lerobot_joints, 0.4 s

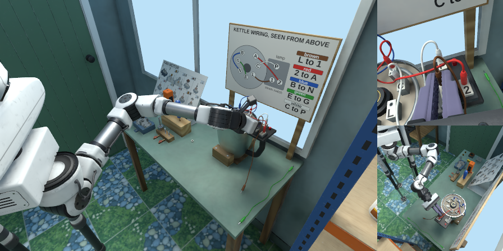R joints -60 102 82 104 134 72 106, 903 117 249, 82 30 -49, 34 -94 1, 7. Torso joints 561. Base. Camera 503 -428 726, 19 78 -60, 96 -27 -5
{"j1.pos": -59.7, "j2.pos": 101.8, "j3.pos": 81.9, "j4.pos": 104.4, "j5.pos": 133.6, "j6.pos": 71.7, "j7.pos": 106.1, "grip.pos": 6, "t1.pos": 561.2, "forward.pos": 0.0, "left.pos": 0.0, "turn_left.pos": 0.0}

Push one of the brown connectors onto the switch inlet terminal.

{"j1.pos": -59.7, "j2.pos": 101.2, "j3.pos": 82.8, "j4.pos": 104.8, "j5.pos": 134.6, "j6.pos": 71.5, "j7.pos": 105.4, "grip.pos": 0, "t1.pos": 561.1, "forward.pos": -0.1, "left.pos": 0.0, "turn_left.pos": 0.0}
